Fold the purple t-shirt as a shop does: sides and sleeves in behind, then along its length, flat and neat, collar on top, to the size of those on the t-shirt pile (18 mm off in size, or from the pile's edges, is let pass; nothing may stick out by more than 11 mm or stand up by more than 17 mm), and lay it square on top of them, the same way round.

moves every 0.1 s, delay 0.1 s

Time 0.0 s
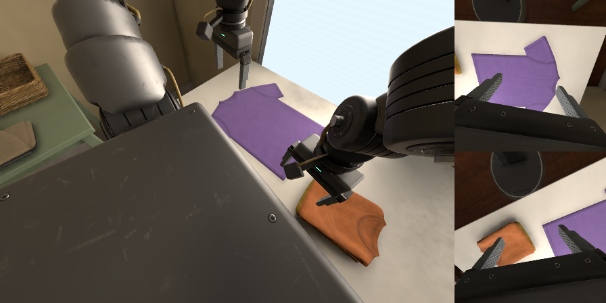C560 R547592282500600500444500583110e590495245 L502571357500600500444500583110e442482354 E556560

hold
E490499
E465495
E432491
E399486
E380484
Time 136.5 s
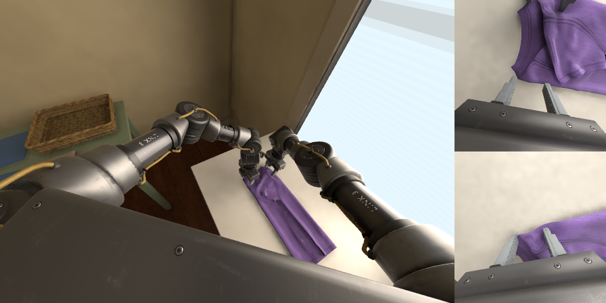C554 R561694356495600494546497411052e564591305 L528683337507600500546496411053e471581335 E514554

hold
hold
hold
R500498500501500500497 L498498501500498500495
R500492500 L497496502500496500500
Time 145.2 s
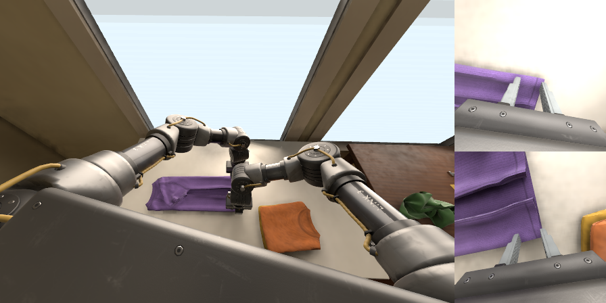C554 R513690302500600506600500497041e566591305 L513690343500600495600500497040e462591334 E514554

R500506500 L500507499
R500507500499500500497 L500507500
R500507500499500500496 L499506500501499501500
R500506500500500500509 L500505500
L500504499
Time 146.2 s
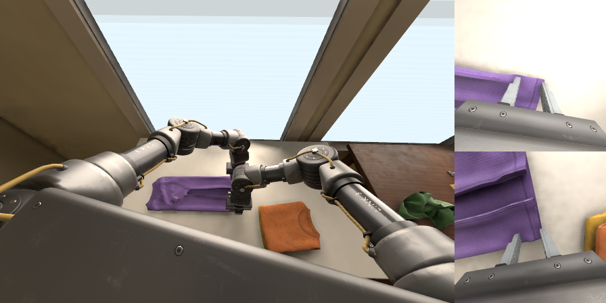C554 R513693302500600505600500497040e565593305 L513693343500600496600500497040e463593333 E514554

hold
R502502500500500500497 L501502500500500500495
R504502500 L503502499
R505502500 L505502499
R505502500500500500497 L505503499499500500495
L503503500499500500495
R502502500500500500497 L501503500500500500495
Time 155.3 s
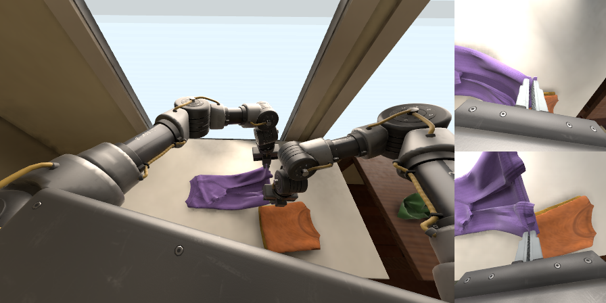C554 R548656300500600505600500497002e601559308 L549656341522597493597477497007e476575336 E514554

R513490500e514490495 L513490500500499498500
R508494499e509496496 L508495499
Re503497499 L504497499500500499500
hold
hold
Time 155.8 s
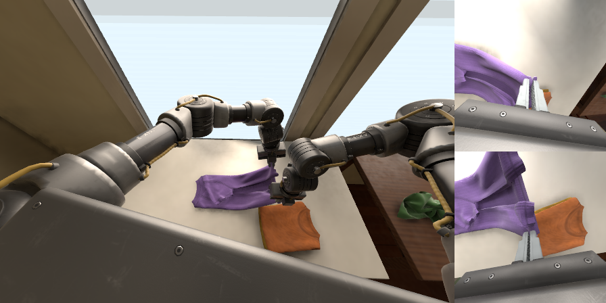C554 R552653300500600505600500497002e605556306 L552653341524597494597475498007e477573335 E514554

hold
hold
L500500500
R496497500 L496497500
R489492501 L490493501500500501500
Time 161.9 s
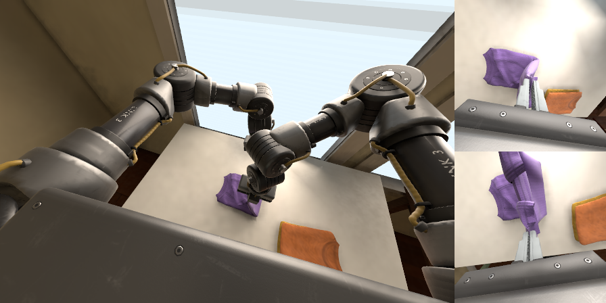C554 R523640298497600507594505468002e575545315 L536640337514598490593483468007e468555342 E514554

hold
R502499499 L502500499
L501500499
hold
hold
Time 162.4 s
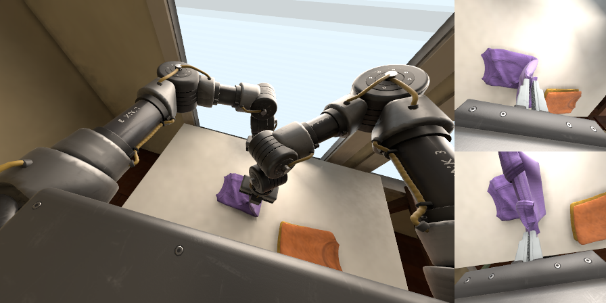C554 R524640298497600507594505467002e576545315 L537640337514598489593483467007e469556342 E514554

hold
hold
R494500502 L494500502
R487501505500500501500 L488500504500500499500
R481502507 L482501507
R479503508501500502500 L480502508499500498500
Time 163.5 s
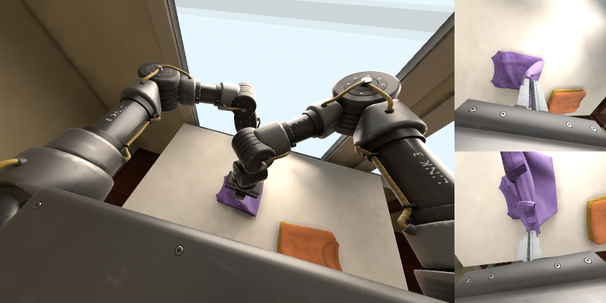C554 R510644303493599508594509467002e566550316 L524643342518598488592479467007e453558345 E514554

R476512510501500502500 L476512510499500498500
R477517509501500502500 L476516509
R477521509501500503500 L477520509500500498500
R479526509 L478524509
R479527509501500502500 L479527509500500499500
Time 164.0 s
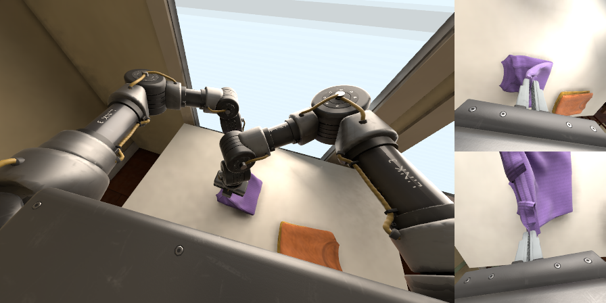C554 R499652308490599509593512466002e559558315 L513651346520597487591476467007e442563346 E514554

R480528508501500502500 L479528509
R480528508501500503500 L479529508500500499500
R482528507501500503500e492528494 L481528508
R482528507e492532492 L482528507500500499500
R483528506501500502500 L483528507
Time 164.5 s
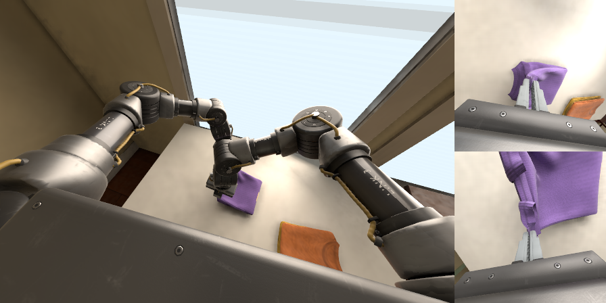C554 R490666311487599510593516466002e554570312 L503665350521597487591475467007e435571344 E514554

R484528506501500502500e490530490 L484528506500500499500
R485527506502500502500e492530489 L484527506
R486526506e494533487 L484527506
R487525505501500502500e493531487 L486526506
R488524504e493525488 L488525505
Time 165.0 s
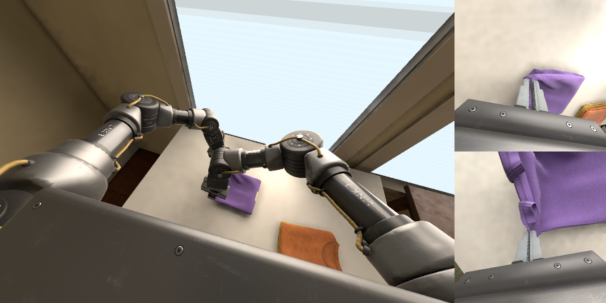C554 R483679314485598511593518467002e549585307 L496678353522596486591474467007e432578342 E514554

R490523504501500502500e493519490 L490524504
R492521503e494518490 L492522503
R494518502501500501500e497519490 L493520502
R496515501501500501500e499517491 L494517502
R498510501 L497511502
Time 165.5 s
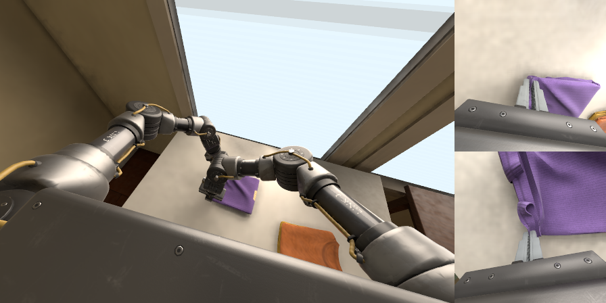C554 R479688316483598512592520467002e547594302 L492688354522596486591474467007e433584340 E514554

R499504501
hold
hold
hold
R499500500500500501520 L499500500501500502517
R498500500 L498501500501499504500
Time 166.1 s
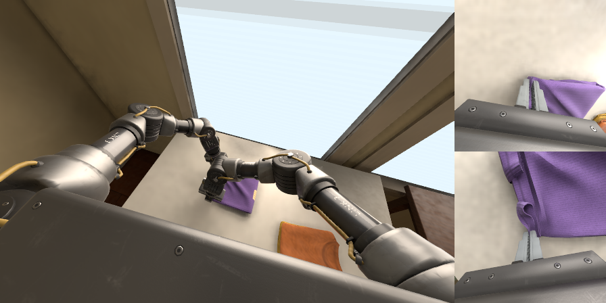C554 R479689316482598512592521467006e546595301 L492689355522597487591475467007e433585340 E514554

R497501501500500502500 L498502500502499506500
R497500501500500502500 L498502501502500507500
R496501502501500504500 L497502501502501507500
R494500502502500505500 L495502502503500508500
R493501503502500506500 L493503502503500508500
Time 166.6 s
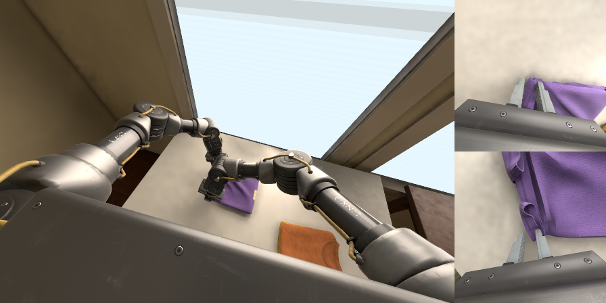C554 R477689317478597513591525467022e548596301 L490690355511599490593486467024e438584340 E514554

R491500503502500506500 L492502503503500508500
R492501503502500506500 L490502504503500507500
R492501503502500505500 L490501504502500506500
R492500503502500504500 L489501504502500505500
R491500503502499504500 L488501504502500505500
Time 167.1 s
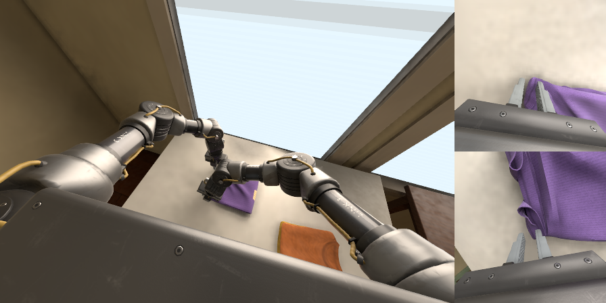C554 R473690318470594516589534468022e550597301 L486691357501600494594497467024e442584340 E514554

R491500503 L487501504502500504500
R491500503501500503500 L487500505501500503500
R489499503501500503500 L486500505500500502500
R489500503501500503500 L486500505500500502500
R491500503501500503500 L487500504
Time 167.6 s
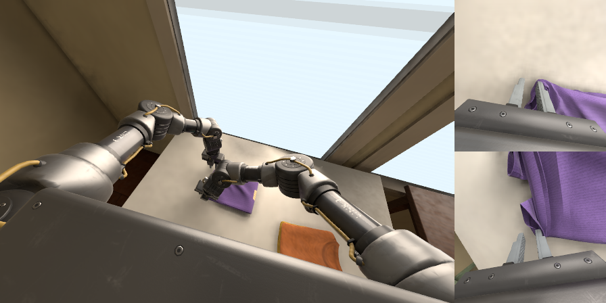C554 R468689319465592518587539470022e549598300 L479691359496600495594502467024e440583340 E514554

R494499502 L489499504
R498494501 L492494503
R499488501 L494488502500500499500
R501481500 L496480501500500498500
R502479499 L497477501499500497500e485481506
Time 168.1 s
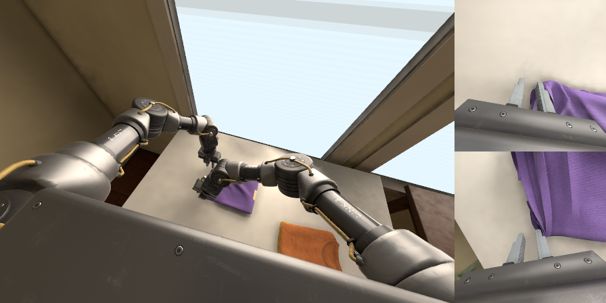C554 R467686320464591518586540470022e549597301 L476687360497600496594502466024e435580341 E514554

R501484499 L499482501
R501492500 L500491500
hold
hold
hold
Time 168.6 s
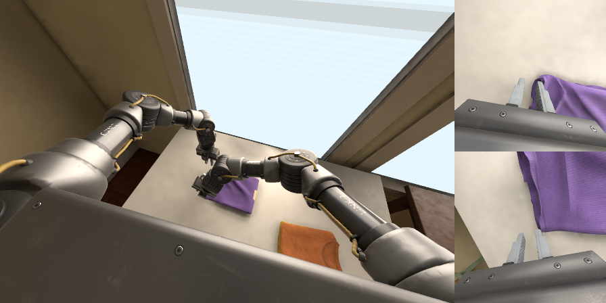C554 R467682320463591518586541470022e550595302 L475683360499600495594500466024e433576343 E514554

hold
hold
R506496497500500499510 L507495497500500500508
R513491494499500497500 L515490494500500499500
R521486492498500494500 L524484491499501498500
R525485490497500493500 L529483489499501497500
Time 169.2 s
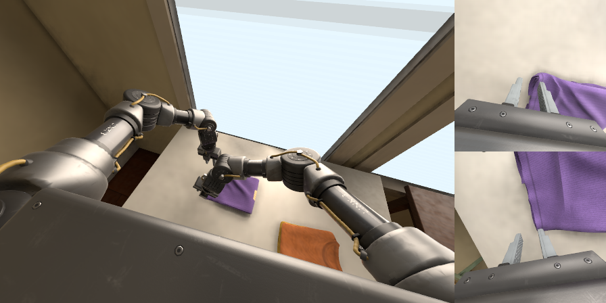C554 R471679318467593517588537469032e553593304 L480680359500600494594499466032e435575343 E514554

R528486489497500492500 L532483488499500497500
R531488488497500491500e510486508 L534486486499500497500
R534491486497500491500e510487507 L538490485499500497500
R537495486497501491500 L540495483
R539499485497501492500 L542498483
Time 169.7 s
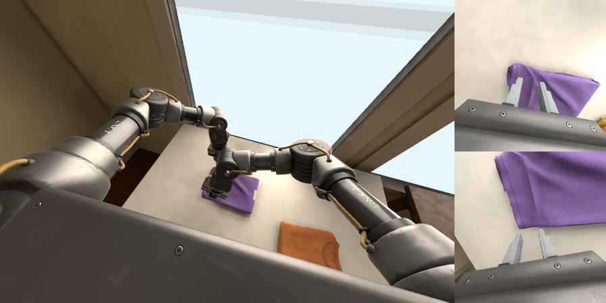C554 R486674313479597513592524468032e559587307 L496674352504600493594494466032e443573343 E514554

R540500484497500492500 L544499483500500501500
R541501484496500492500 L545500483
R540501483496500492500 L544501482
R540501484497500492500e517493503 L543501482501500501500
R539501485498500493500e514485506 L542500483
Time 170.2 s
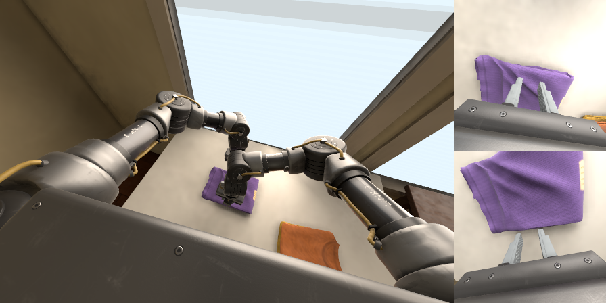C554 R504674305491599509594511466032e567586308 L517674344503600493594495466032e462576340 E514554

R537501486498500494500e513484506 L540500484
R534501487497500494500 L536500486500500501500
R530501488497500495500 L532501487
R525500490498500495500e509492502 L526501489
R516500494 L516501493
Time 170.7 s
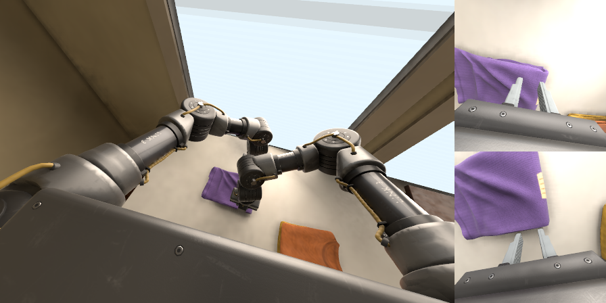C554 R520674300500600505594502466032e573581309 L533674338501600493594497466032e479577333 E514554

R506500497
hold
hold
R500500500
R501503500 L500502500
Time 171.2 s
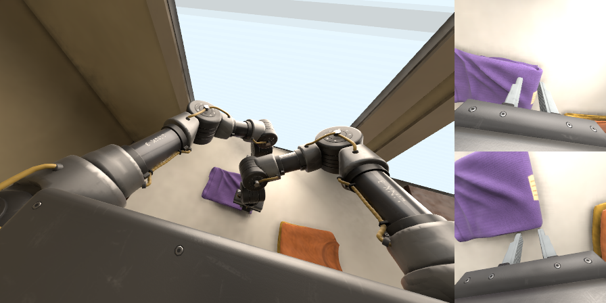C554 R522674299502600505594500466032e574580310 L535675337502600494594496466032e481577332 E514554

R501508500 L500507501
R500514501 L498514501501500501500
R499518501 L498518502
R500520501 L497520501
R500520501 L497520502
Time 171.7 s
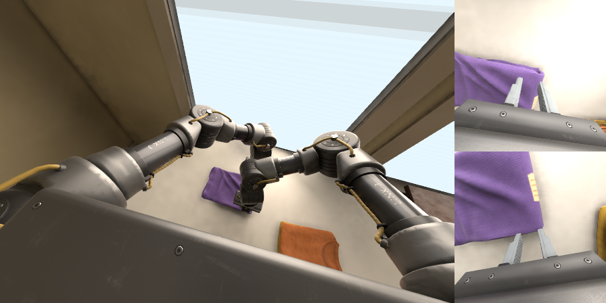C554 R522681299502600505594500466032e574584308 L534681338501600494594497466032e483581330 E514554

R500519501500501500500 L497520502501500501500
R500517501 L498517501
R500513500 L499512501
hold
hold
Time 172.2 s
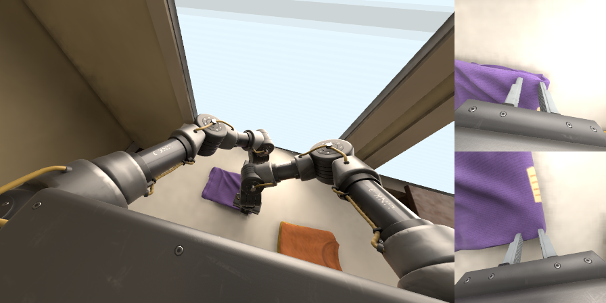C554 R522688300502600505594500466032e573589306 L533688338500600495594499466032e484585326 E514554

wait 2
L500500500
R500501500 L500502500
R500503500 L500504500
R499506500 L499506499
R499507500 L499507499499500500500
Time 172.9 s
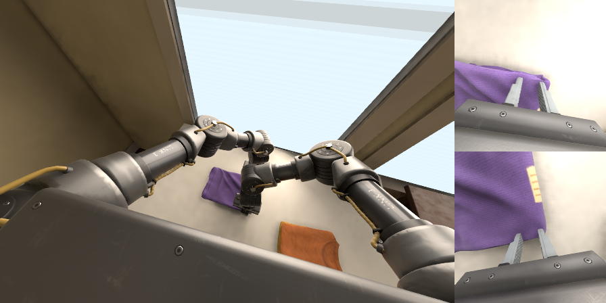C554 R522689300502600505594500466032e573590306 L533689338500600495594499466032e485586326 E514554

R499507500500499500500 L499507499
R500506500 L500506500
R500504500 L500504500
hold
hold
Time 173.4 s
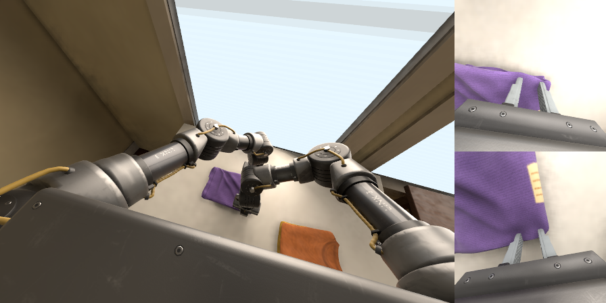C554 R522691300502600505594500466032e573591305 L533691338500600494594498466032e486588325 E514554

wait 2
R500501500 L500502500500500499500
R500502500499500499500 L500502500499500497500
L500502500499500496500
R500502500499501499500 L499502500499500496500
hold
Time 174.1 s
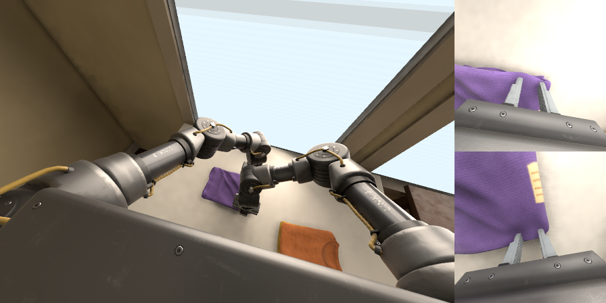C554 R522692300503600504594499466032e572591305 L533691338504600493594494466032e483588327 E514554

L500502500
hold
hold
R500501500500500500495 L500502500500500500495
hold
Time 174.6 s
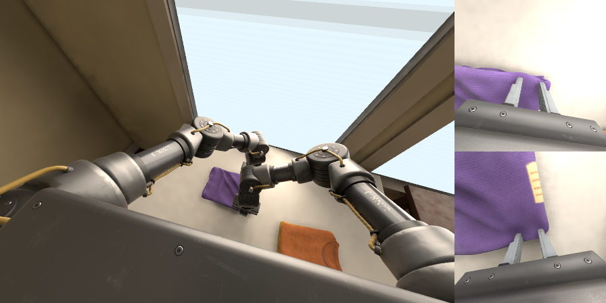C554 R521692300503600504594499465032e572592305 L533691338505600493594493466031e482588327 E514554

R501502500 L500502500500500500495
R501502500500500500495 L500502500500500500495
hold
R501502501500500500497 L500502500500500500497
hold
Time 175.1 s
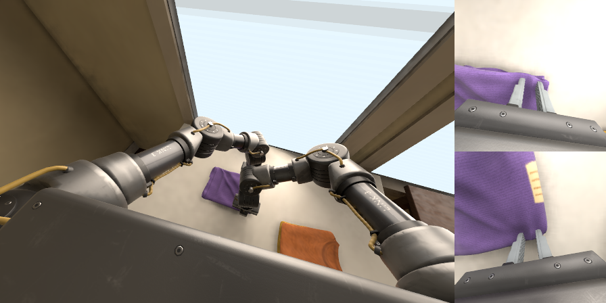C554 R521692300503600504594499466020e572592305 L533691339505600493594493466020e482588327 E514554

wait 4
R500502500500500500504 L500502500500500500504
hold
hold
hold
R501501500499500500496 L500502500500500500496
hold
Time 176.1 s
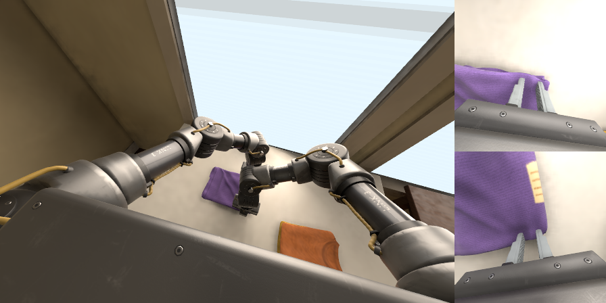C554 R521692300503600505594499466024e572592305 L533691338505600493594493466024e482588327 E514554

hold
hold
R501502501500500500495 L500502500500500500495
hold
R501502500500500500495 L500502500500500500495
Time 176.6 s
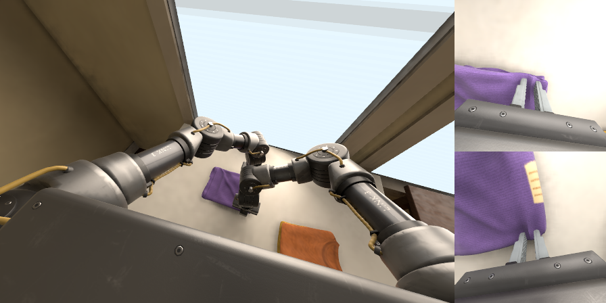C554 R522692300503600504594498466016e572592305 L533691338505600493594493466016e482588327 E514554

R500502500 L500503500
hold
hold
L500502500
hold
R500503500500500500503
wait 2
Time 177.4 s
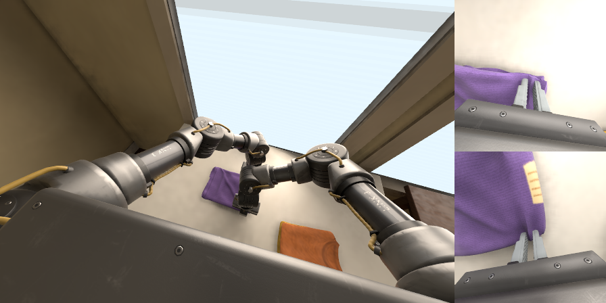C554 R521692300503600504594498466013e571592305 L533691339505600493594493466012e482588327 E514554

hold
R501502500500500500496
hold
hold
hold
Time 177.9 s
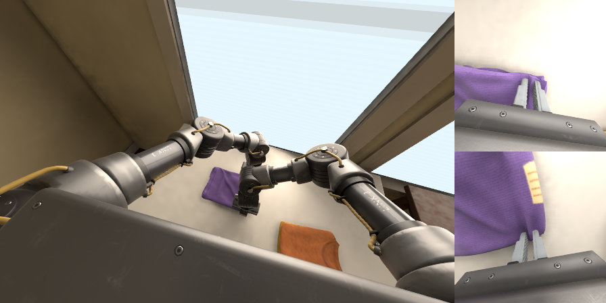C554 R522692300504600505594498466012e571592305 L533691339505600493594493466012e482588327 E514554

R500502500499500500497 L500502500500500500496
R500502500499500500497
R500502501500500500497 L500503500500499500497
L499503500500499500497
hold
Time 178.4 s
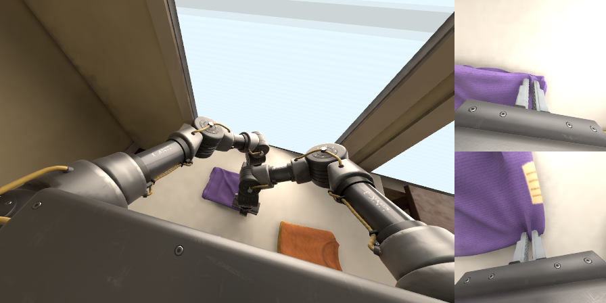C554 R522692300504600504594498466009e571592305 L533691338505600493594493466008e482588327 E514554

R500503500 L499502500
L500502500499500500504
R500502500
R500502500499500501497 L500503500
R500502500499500501504 L499503500500500500504
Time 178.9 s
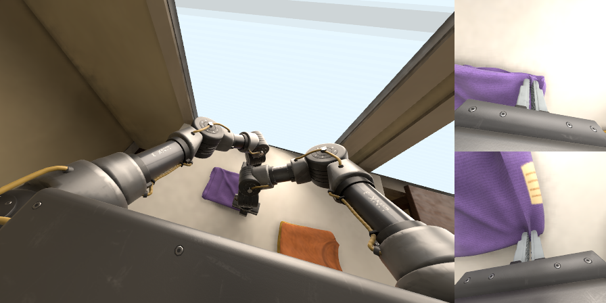C554 R522692300504600504594498466005e571592305 L533691338505600492594493466006e482588327 E514554

hold
R500502500500500500500
hold
hold
R500503500
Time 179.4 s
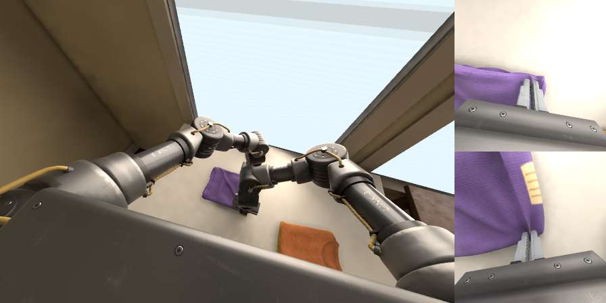C554 R522692300504600504594498466005e571592305 L533691338505600493594493466005e482588327 E514554

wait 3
R500499500500500501500 L499500500
R500495500 L499497500501501501500
R500491500 L499493501
R500488501500500501500 L499490501
R499485501 L499486501500500501500
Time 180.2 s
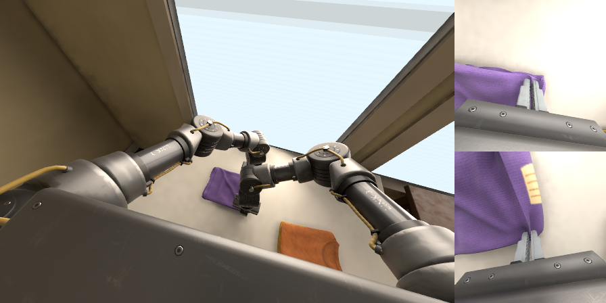C554 R521689300503600504594499466005e572590305 L533689338504600493594494466005e481586328 E514554

R499482501501500501500 L499484500
R498480500 L499481500
R498479500 L499480500
R497478501 L498478501
R497477501 L498477501
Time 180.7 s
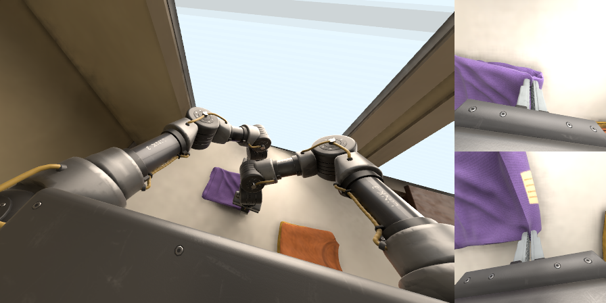C554 R521680300501600505594501466005e573585308 L532680339503600493594495466005e478581332 E514554

R497476501 L497477501500500499500
R496476501e494477509 L498476501
R496477501e491470511 L497477501
R496479501e491473509 L498477501
R496481500e495480506 L497481501
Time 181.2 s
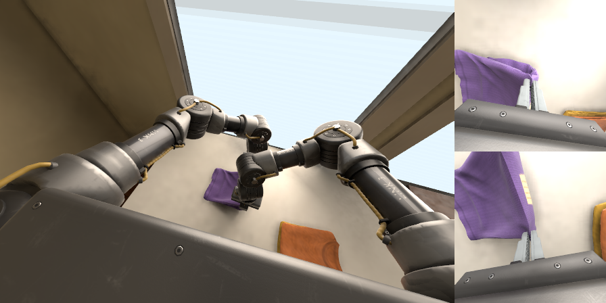C554 R519669301502600505594500466005e570574312 L531669339504600494594494466005e474574336 E514554

R497484500e498486504 L498483501
R499490501 L499490500
R500496500 L500495500
hold
hold
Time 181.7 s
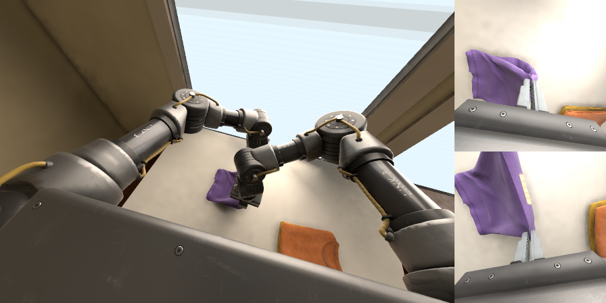C554 R518665301502600505594500466005e569570313 L531665339504600493594494466005e473572338 E514554

hold
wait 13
R503495499 L504497498499500499500
R507491497e503486503 L507494497
R511487496499500500500e503477504 L511490496499499498500
R512486494499500499500e504478504 L512488495
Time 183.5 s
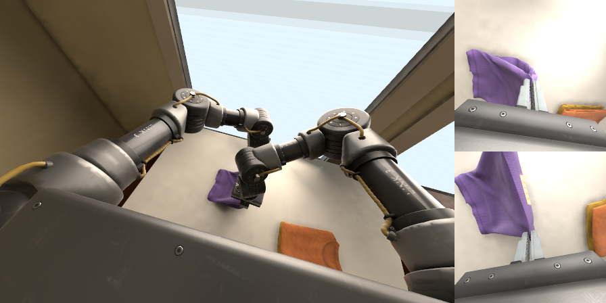C554 R520662300502600505594500466005e570566314 L533663338506600492594492466005e474571337 E514554

R513483494e507482502 L513486495499500498500
R513482495e510482502 L513485494499500498500
R514480495499500499500 L514482495499500497500
R514479495e505474501 L515480494499499497500
R514477495499500498500e503468502 L514478495499500497500
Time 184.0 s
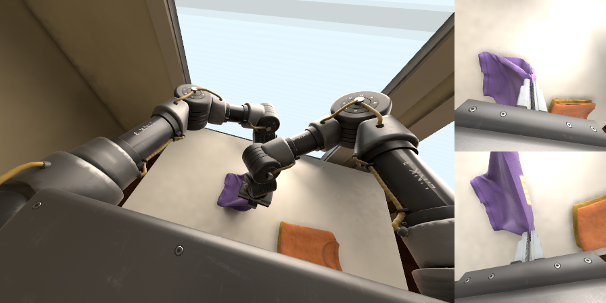C554 R527653298503600504594499466005e574556315 L539655336509599491593488467005e476567337 E514554

R514475495e503467501 L514477495499500498500e508482500
R513474494499500498500 L514475495499500498500e508477500
R512474495499500498500 L514473495e509475499
R510474496499500498500 L513472495499500498500e505478500
R508473497499500498500 L510471496e503478500
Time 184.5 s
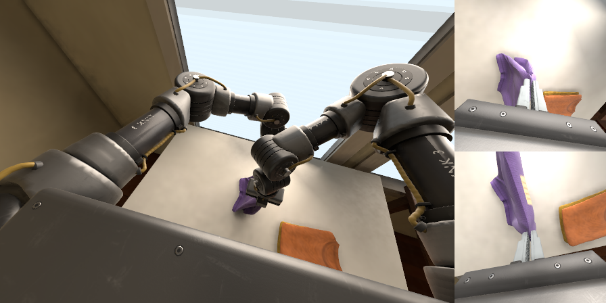C554 R533642296506600503594496466005e576543315 L546644334512599490593485467005e479558338 E514554

R505472499 L507470497e503473500
R504473499 L505471498499500499500e502475501
R503472498499500499500 L504471499e500477501
R503473498499500498500 L503471499e499479501
R503474499 L503471499e501477499
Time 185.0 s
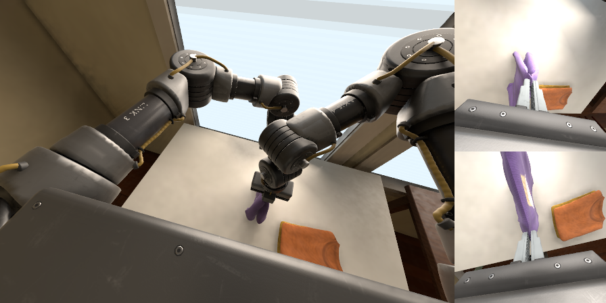C554 R535628295508600502594494466005e578529313 L548629333514598489593483467005e479546338 E514554

R502475499 L502472499500500499500e499474499
R501477499 L501475499e500477498
R501478499500500499500 L501477499e497479499
R501481500 L501479500e498485499
R500484500 L500482500
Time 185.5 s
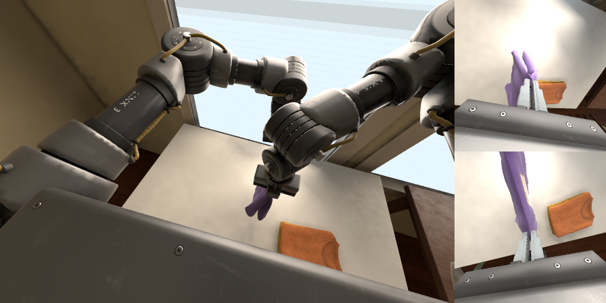C554 R535618295509600502594492466005e579520310 L549618333515598489593482467005e479536337 E514554

R500490500 L500488500
hold
hold
hold
hold
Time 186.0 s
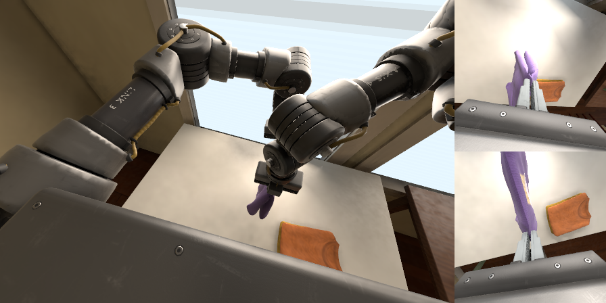C554 R536616295509600502594492466005e580517309 L549615333515598489593482467005e479535337 E514554

hold
hold
hold
hold
hold
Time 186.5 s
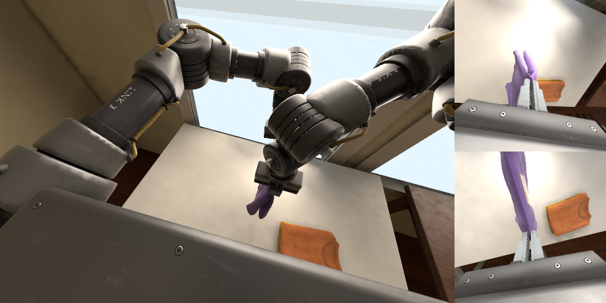C554 R536616295509600502594492466005e580517309 L549615333515598489593482467005e479535337 E514554

hold
hold
hold
hold
hold
hold
hold
hold
hold
hold
hold
hold
hold
hold
hold
hold
hold
L500500500500500500504
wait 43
